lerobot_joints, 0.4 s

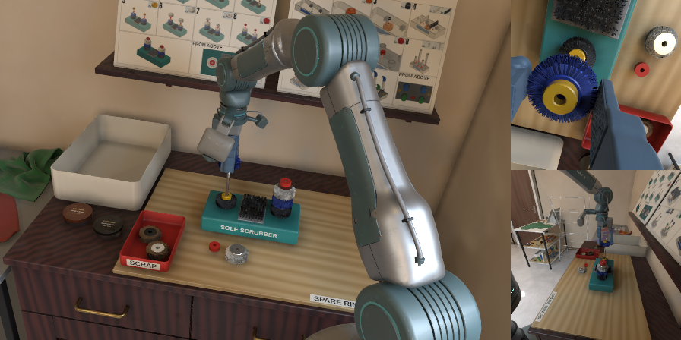R joints -26 42 81 0 56 -58, 609 282 207, 0 0 -100, -99 11 0, 56. Torso joints 329. Camera -409 270 855, 84 -5 -54, 1 -99 11
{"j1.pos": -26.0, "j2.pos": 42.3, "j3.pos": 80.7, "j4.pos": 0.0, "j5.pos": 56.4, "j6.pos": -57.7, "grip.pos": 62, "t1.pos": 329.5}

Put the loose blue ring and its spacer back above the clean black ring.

{"j1.pos": -25.8, "j2.pos": 43.6, "j3.pos": 81.0, "j4.pos": -0.2, "j5.pos": 54.5, "j6.pos": -57.7, "grip.pos": 52, "t1.pos": 329.5}
